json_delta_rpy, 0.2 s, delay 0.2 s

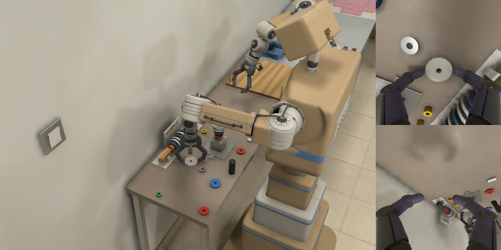R 400 -267 141, 24 35 -90, -82 57 0, 56, tips 0 -37 135, 0 36 136. L 424 164 11, 0 0 -100, 86 50 0, 59, tips 0 38 137, 0 -37 138. Base. Camera -216 1265 1275, 39 -66 -64, -87 -49 -2

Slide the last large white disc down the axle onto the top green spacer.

{"left": {"grip": 0.46}}
